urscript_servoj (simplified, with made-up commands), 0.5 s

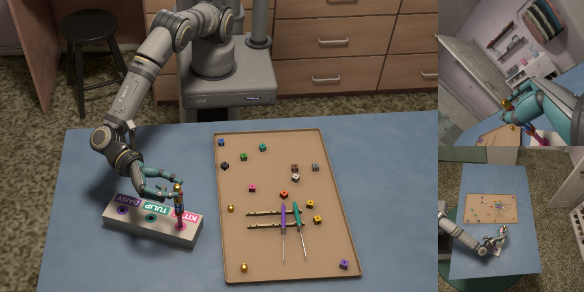R joints 28 58 -6 65 -77 -74 145, 651 -121 1013, 26 96 -6, 96 -26 -1, 12, tips 12 22 104, 13 56 106, 5 37 61. Torso joints 516. Base. Camera 1356 -87 1852, -70 6 -71, 8 100 0
servoj([0.4955, 1.0172, -0.1096, 1.1315, -1.3380, -1.2921, 2.5348])
rq_move(218)
set_thumb([0.012, 0.022, 0.104])
set_index([0.013, 0.056, 0.106])
set_middle([0.005, 0.037, 0.061])
set_torso([0.516])
set_base([0.000, 0.000, 0.0000])

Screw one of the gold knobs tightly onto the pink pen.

servoj([0.4912, 0.9647, -0.0990, 1.2295, -1.2878, -1.2480, 2.4702])
rq_move(237)
set_thumb([0.012, 0.026, 0.104])
set_index([0.013, 0.055, 0.106])
set_middle([0.005, 0.037, 0.062])
set_base([0.000, 0.000, -0.0001])
